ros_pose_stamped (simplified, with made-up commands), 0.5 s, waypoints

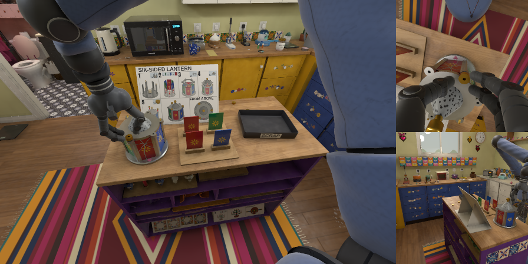R 574 154 182, 10 -5 -99, -21 98 -7, 27, tips 0 -26 177, 15 24 178, -15 24 178. Camera 138 -17 554, 72 -13 -68, -18 -98 0
pose: {position: {x: 0.5743, y: 0.1543, z: 0.1820}, orientation: {x: -0.106, y: 0.993, z: -0.028, w: 0.049}}
gripper: {position: 0.0274}
thumb: {thumb_x: 0.0000, thumb_y: -0.0256, thumb_z: 0.1768}
index: {index_x: 0.0152, index_y: 0.0243, index_z: 0.1779}
middle: {middle_x: -0.0152, middle_y: 0.0243, middle_z: 0.1779}

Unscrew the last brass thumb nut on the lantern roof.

pose: {position: {x: 0.5707, y: 0.1560, z: 0.1700}, orientation: {x: 0.339, y: 0.939, z: -0.001, w: 0.055}}
gripper: {position: 0.0276}
thumb: {thumb_x: 0.0000, thumb_y: -0.0254, thumb_z: 0.1768}
index: {index_x: 0.0152, index_y: 0.0236, index_z: 0.1778}
middle: {middle_x: -0.0152, middle_y: 0.0235, middle_z: 0.1778}
